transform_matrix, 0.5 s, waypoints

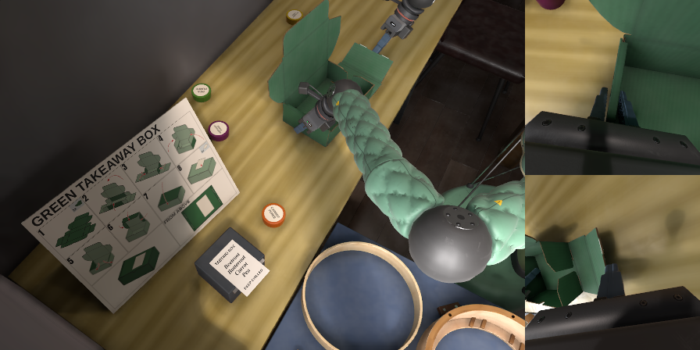R 653 -117 60, 36 29 -89, -26 -88 -40, 0. L 775 241 21, 50 -6 -86, -30 -95 -10, 19. Camera 575 997 976, 21 -49 -84, -92 -39 0
right matrix: 0.897 -0.260 0.357 0.653 -0.372 -0.881 0.292 -0.117 0.239 -0.395 -0.887 0.060; gripper: 0.000
left matrix: 0.814 -0.300 0.498 0.775 -0.311 -0.948 -0.064 0.241 0.491 -0.103 -0.865 0.021; gripper: 0.019

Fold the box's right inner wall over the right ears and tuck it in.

right matrix: 0.894 -0.229 0.386 0.666 -0.396 -0.805 0.441 -0.075 0.209 -0.547 -0.810 0.107
left matrix: 0.798 -0.285 0.530 0.777 -0.299 -0.952 -0.062 0.242 0.522 -0.110 -0.846 0.008
